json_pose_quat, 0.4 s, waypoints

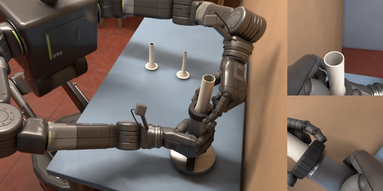R 678 74 111, 20 98 0, 98 -20 -1, 12, tips 15 17 123, 22 48 124, 4 41 122, -12 47 122, -28 58 109. L 666 33 192, -30 -45 -84, -83 55 0, 40, tips 18 -6 125, 16 -77 126, 6 -45 63, -10 -43 56, -22 -41 51. Base. Camera 885 -382 663, -52 51 -68, 71 71 -1
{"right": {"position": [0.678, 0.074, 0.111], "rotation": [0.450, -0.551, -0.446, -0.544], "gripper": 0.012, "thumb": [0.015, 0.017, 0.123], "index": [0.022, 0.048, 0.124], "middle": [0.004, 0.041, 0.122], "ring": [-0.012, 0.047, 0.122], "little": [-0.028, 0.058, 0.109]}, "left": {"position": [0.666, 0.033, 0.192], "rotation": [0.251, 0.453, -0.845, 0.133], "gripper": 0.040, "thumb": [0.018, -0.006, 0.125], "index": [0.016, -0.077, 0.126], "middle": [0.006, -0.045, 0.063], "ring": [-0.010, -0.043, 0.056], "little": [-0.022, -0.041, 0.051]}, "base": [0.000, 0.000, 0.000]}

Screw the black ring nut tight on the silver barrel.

{"right": {"position": [0.686, 0.071, 0.112], "rotation": [0.393, -0.588, -0.391, -0.589], "gripper": 0.000, "thumb": [0.016, 0.028, 0.123], "index": [0.019, 0.033, 0.117]}, "left": {"position": [0.666, 0.034, 0.191], "rotation": [0.233, 0.564, -0.775, 0.166], "gripper": 0.045, "thumb": [0.016, -0.003, 0.125], "index": [0.016, -0.085, 0.126], "middle": [0.006, -0.045, 0.066], "ring": [-0.010, -0.041, 0.058], "little": [-0.022, -0.041, 0.053]}}
